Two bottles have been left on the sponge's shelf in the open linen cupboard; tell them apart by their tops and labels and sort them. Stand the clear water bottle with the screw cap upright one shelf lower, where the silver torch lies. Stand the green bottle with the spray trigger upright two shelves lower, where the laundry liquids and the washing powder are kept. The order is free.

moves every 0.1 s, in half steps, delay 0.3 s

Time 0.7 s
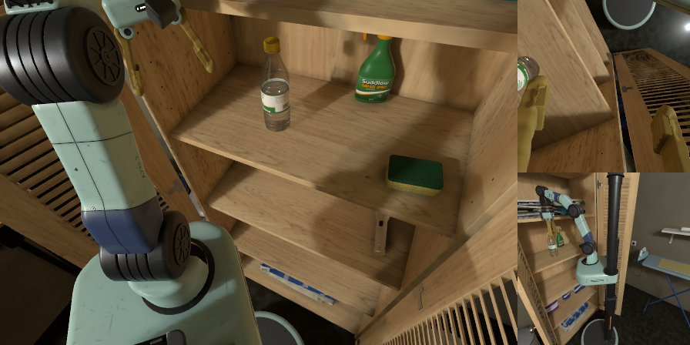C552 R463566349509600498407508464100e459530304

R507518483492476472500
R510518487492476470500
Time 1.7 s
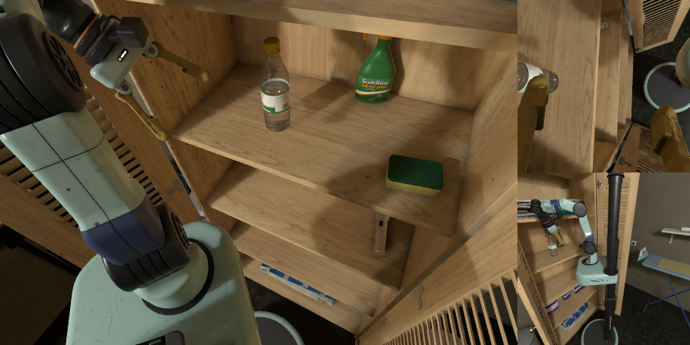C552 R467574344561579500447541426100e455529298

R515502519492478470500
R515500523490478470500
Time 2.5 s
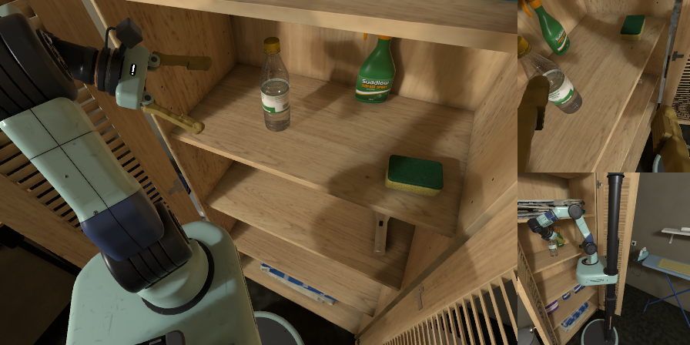C552 R474575353588546515493543410100e449531304

R507506533485482469500
R505510535484482471500
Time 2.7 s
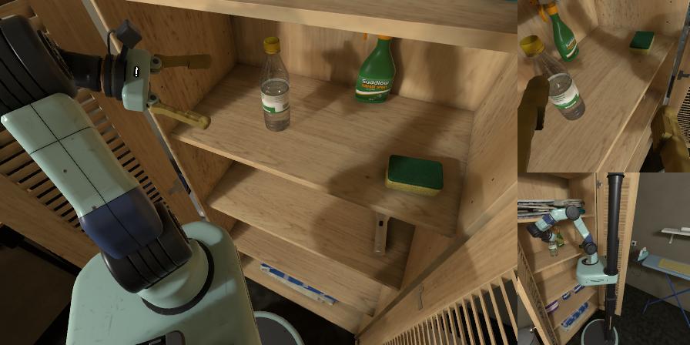C552 R475575356591536519504538408100e447532307

R505512535484484471500
R505516535482486471500
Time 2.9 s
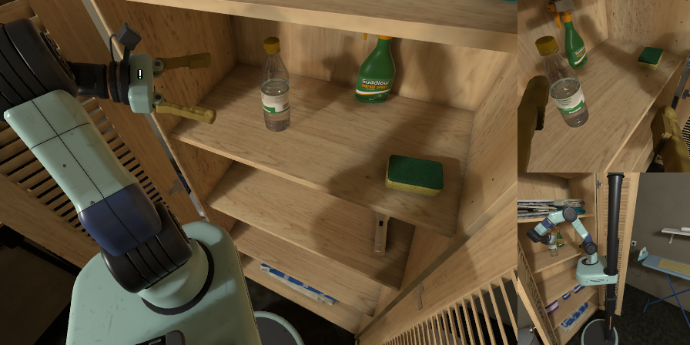C552 R475576361594524524516529406100e445534311

R505518535480486471500
R505520533482486473500
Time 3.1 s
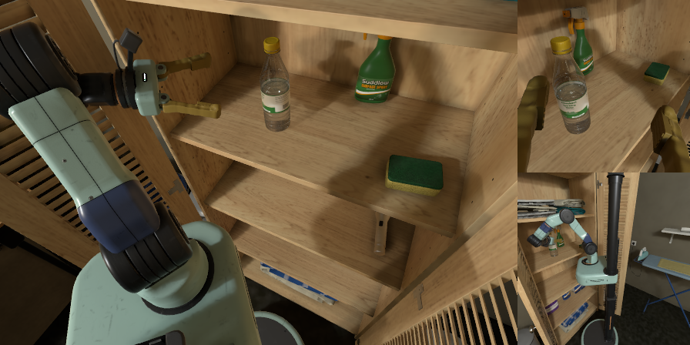C552 R476578364595518527522524405100e443537314

R506518529483488479500
R503514523486492484500
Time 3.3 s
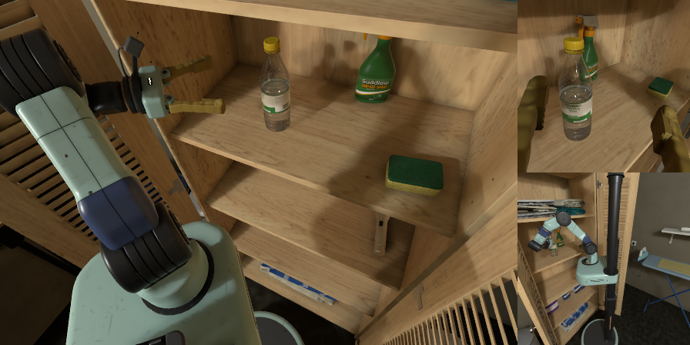C552 R476580368595509530529514405100e441540318

R502508512493494491500
R501504504
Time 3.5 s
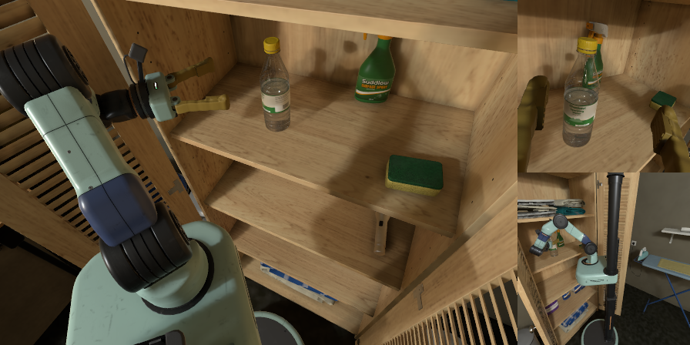C552 R477582371594503534534505406100e440543321

hold
R500500500500500500500
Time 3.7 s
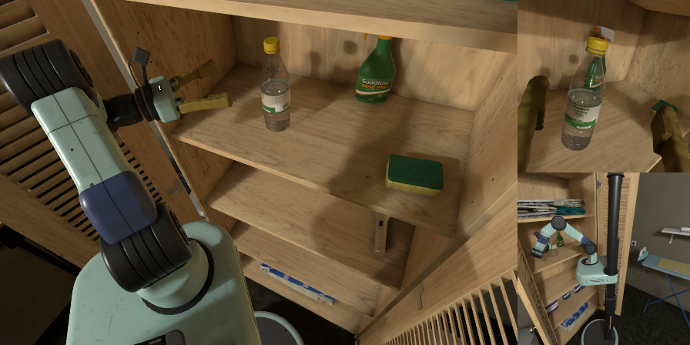C552 R477583373593500536536500407100e439544323

hold
hold
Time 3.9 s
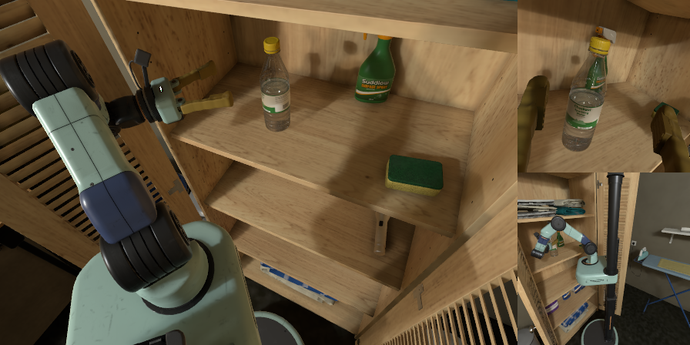C552 R477583373593500536536500407100e440544323

R511514508
R529538519500498500500
R546560531
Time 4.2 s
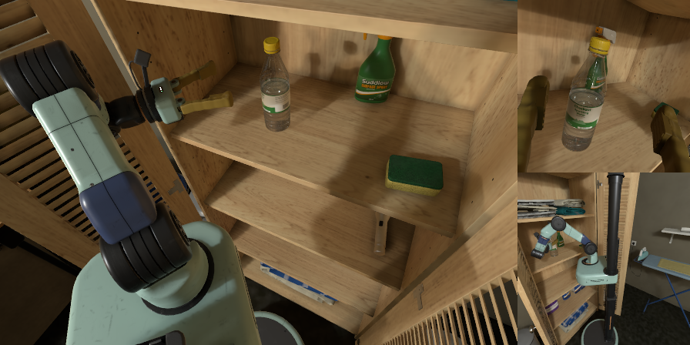C552 R477583373593500536536500407100e439544323

R555570539500496500500
R559564538
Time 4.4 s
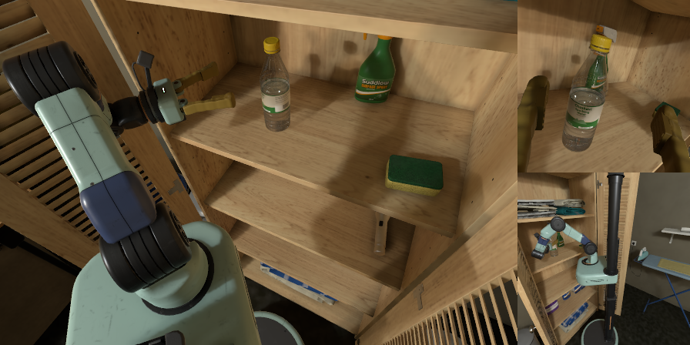C552 R480586374593500537537500407100e440546325

R560548534
R560532530
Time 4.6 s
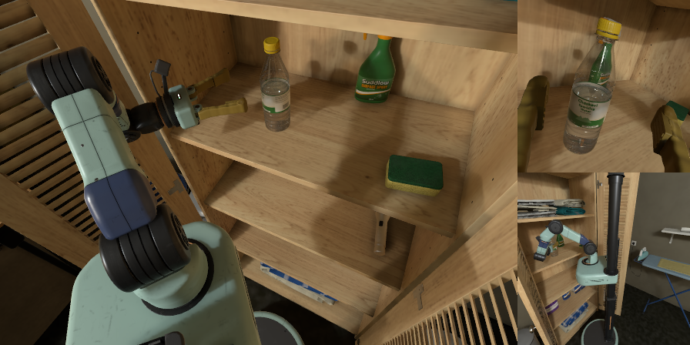C552 R486594379593499537537500407100e442552331

R561520526
R557512523
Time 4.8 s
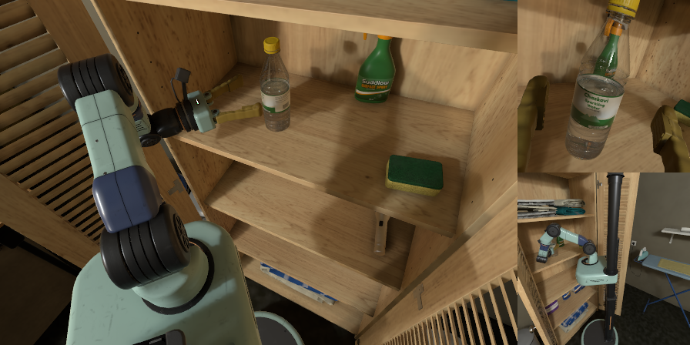C552 R492599382593499538538500407100e446556335

R549508522
R532506515
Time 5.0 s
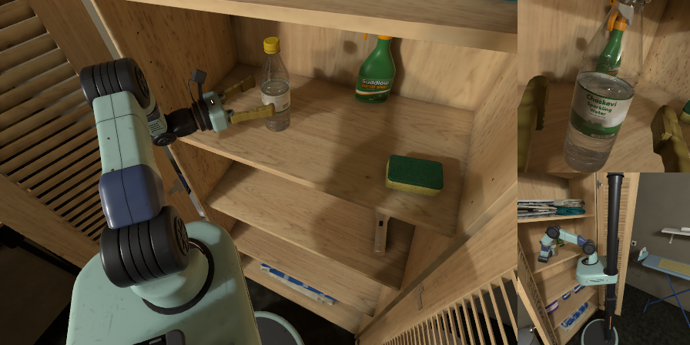C552 R499601385593499538538500407100e450558337

R513502506
R502500500
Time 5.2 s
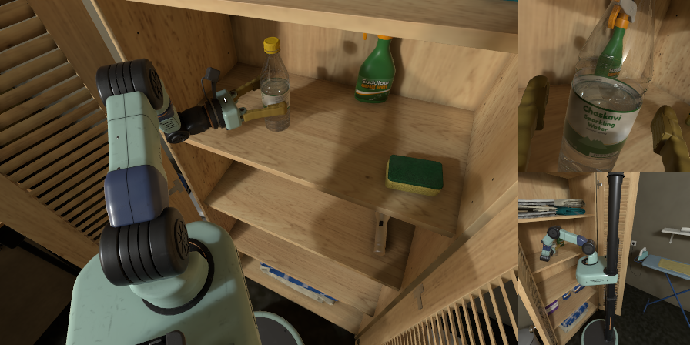C552 R504602388593499538538500407100e453560338

R500500498500498500500
hold
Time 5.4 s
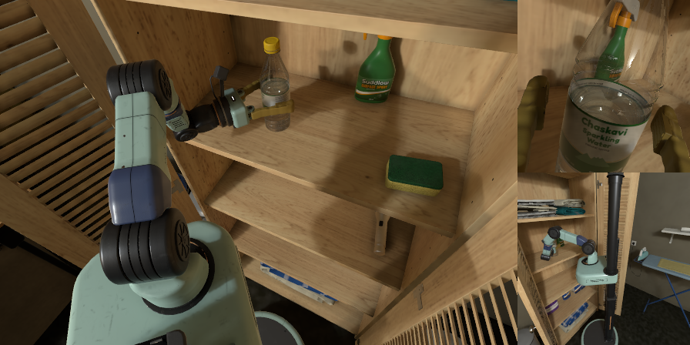C552 R506603388592500538538500408100e455560339

hold
R500500502500500500460
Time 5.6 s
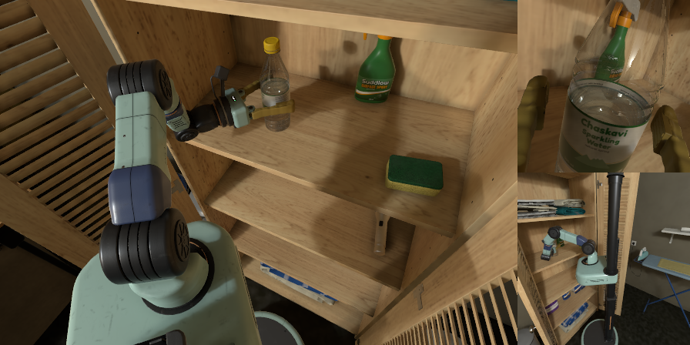C552 R506603388592499539539500408100e455560339

R500500500500500500460
R500500500500500500460
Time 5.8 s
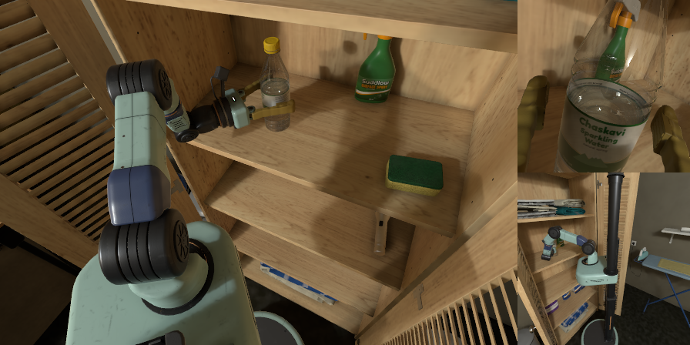C552 R506603388592500539539500408100e455560339

hold
R500500500500500500460
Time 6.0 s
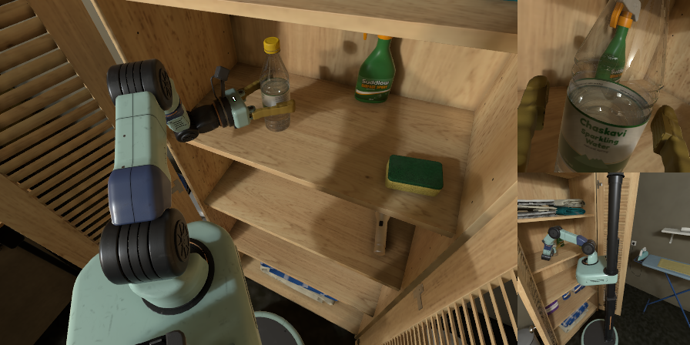C552 R506603388592500539539500408099e455560339

R500500500500500500460
R500500500500500502490
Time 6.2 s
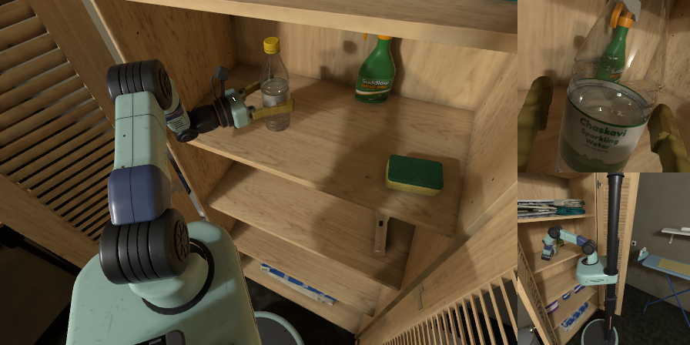C552 R506603388592499539539500408061e455560339

R500500500500500502490
R498500500500500500490
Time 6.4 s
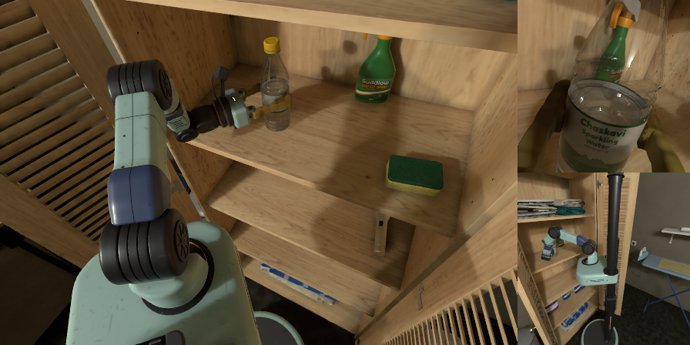C552 R506603388592499539539500408057e455560339

R498500500500500500490
hold
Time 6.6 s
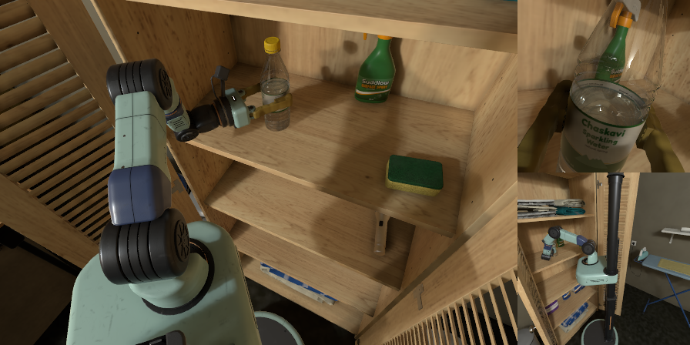C552 R506603388592500539539500408056e455559339

hold
hold
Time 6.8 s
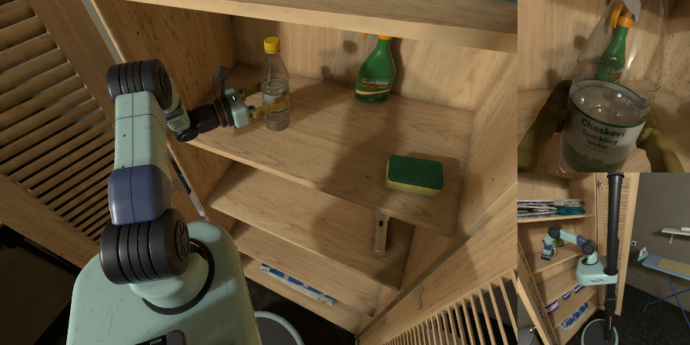C552 R506603388592499539539500408057e455560339

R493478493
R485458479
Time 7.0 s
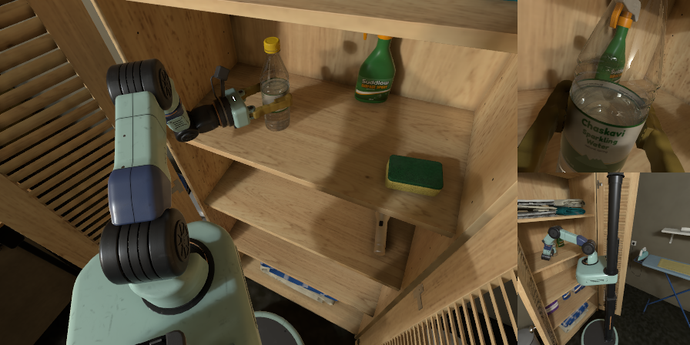C552 R506603388592500539539500408056e455560339

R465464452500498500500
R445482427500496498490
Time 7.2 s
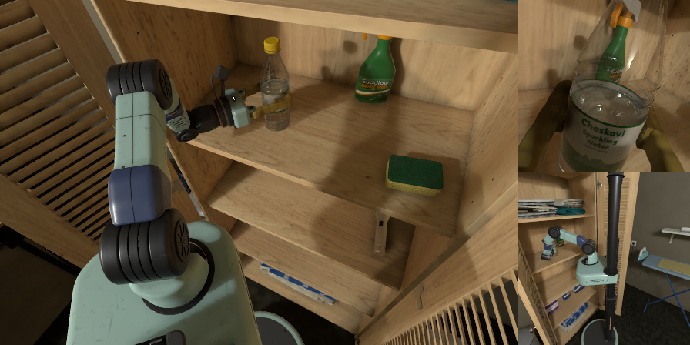C552 R506601388592500539539500408056e454558338

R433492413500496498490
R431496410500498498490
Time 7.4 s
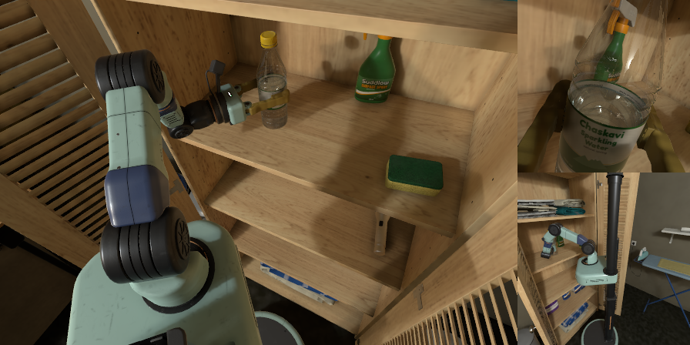C552 R502598384592501540540500408060e452553334

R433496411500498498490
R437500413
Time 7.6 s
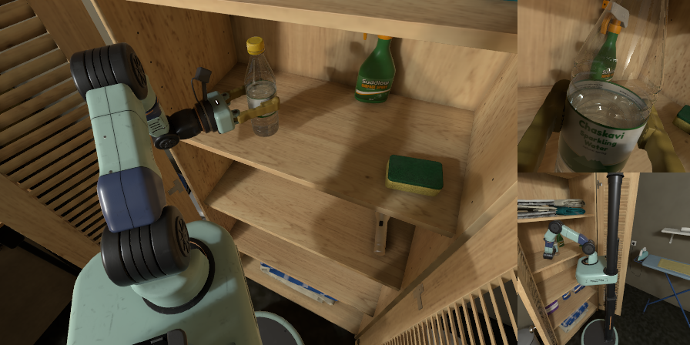C552 R495597374591501542542500409061e447549331

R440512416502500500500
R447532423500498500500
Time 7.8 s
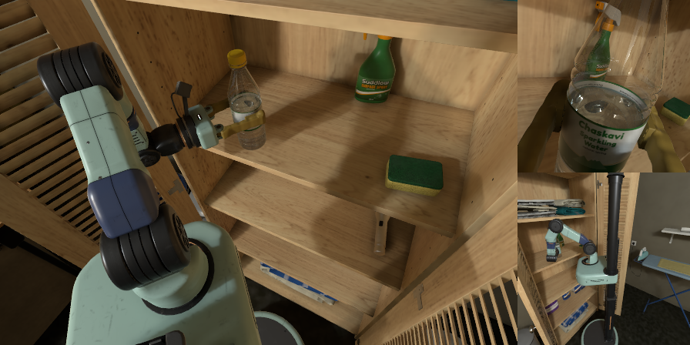C552 R487597365590500544544500410061e441547326

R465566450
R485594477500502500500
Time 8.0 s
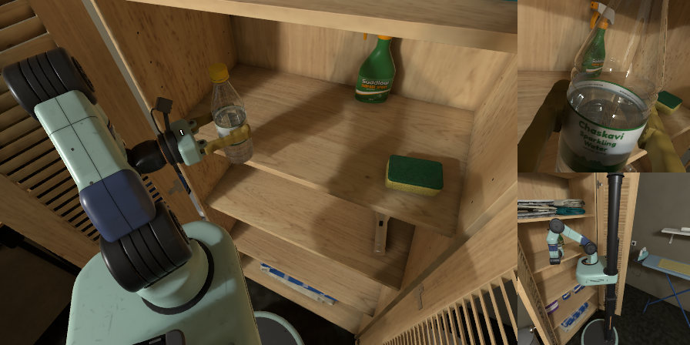C552 R479599354589500545545500411061e433547322

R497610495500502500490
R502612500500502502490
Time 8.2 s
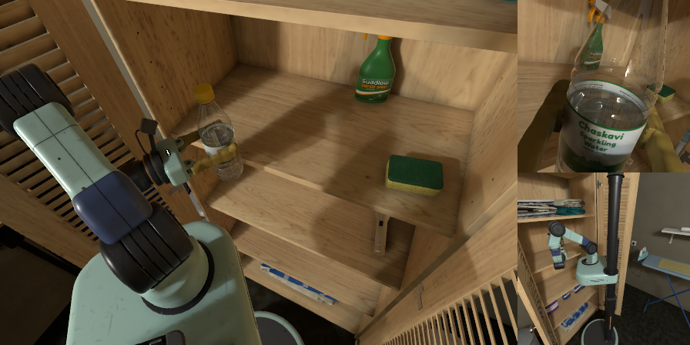C552 R476604349589500546546500411058e426553321

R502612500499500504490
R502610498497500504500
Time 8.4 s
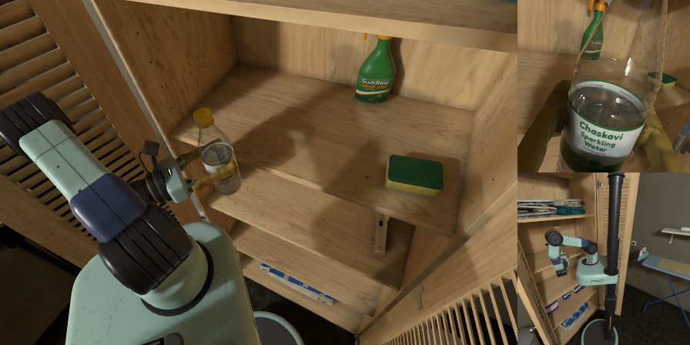C552 R475616349589498545545500411057e421566324

R500604498
R500596498
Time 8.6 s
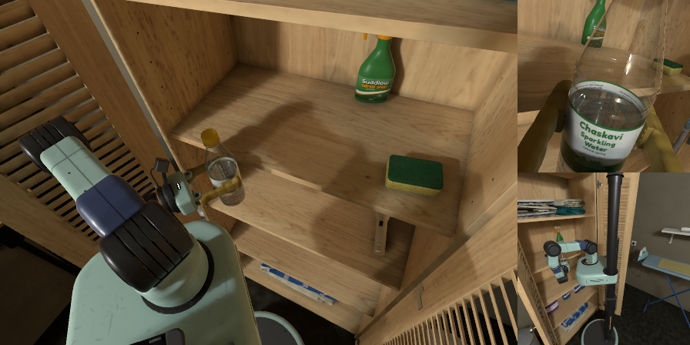C552 R476628349589498545545500411057e419579326

R500578500
R500556502
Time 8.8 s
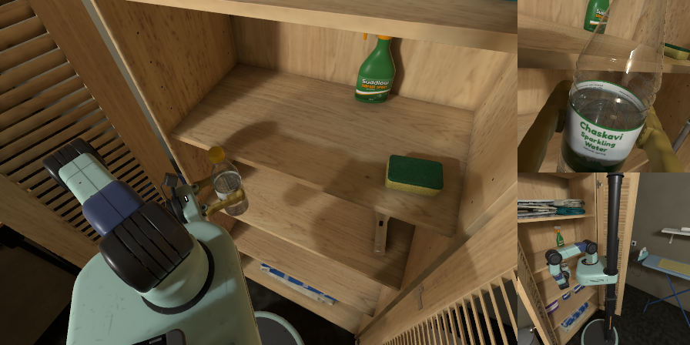C552 R476640349589498545545500411056e420590326

R500530500
hold
